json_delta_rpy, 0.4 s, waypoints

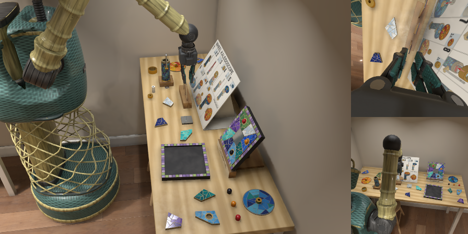R 724 -122 959, 0 0 -100, 100 9 0, 21. Camera 607 -1490 1808, 3 78 -62, 100 -4 0

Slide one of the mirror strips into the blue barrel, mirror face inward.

{"arm": {"position": {"x": -1.3, "y": 0.2, "z": -33.7}, "grip": 0.13}}
